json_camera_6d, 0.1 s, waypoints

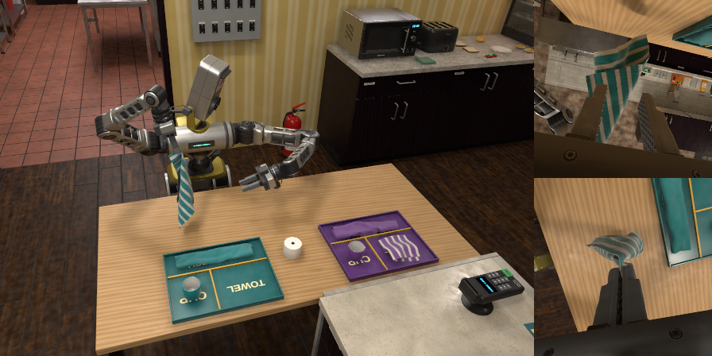R -326 -103 1503, 22 82 53, 27 47 -84, 2. L -95 31 1682, -92 37 -8, 30 57 -77, 34. Base. Camera 1178, 4 -81 -58
{"right": {"position": [-0.326, -0.103, 1.503], "rotation": [0.936, -0.331, 0.119, 0.274, 0.472, -0.838], "gripper": 0.002}, "left": {"position": [-0.095, 0.031, 1.682], "rotation": [0.241, 0.735, 0.634, 0.299, 0.566, -0.768], "gripper": 0.034}, "base": [0.000, 0.000, 0.000]}

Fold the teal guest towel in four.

{"right": {"position": [-0.322, -0.108, 1.499], "rotation": [0.936, -0.331, 0.118, 0.271, 0.466, -0.842], "gripper": 0.003}, "left": {"position": [-0.101, 0.032, 1.680], "rotation": [0.238, 0.737, 0.633, 0.300, 0.564, -0.769], "gripper": 0.034}, "base": [0.000, 0.000, 0.000]}
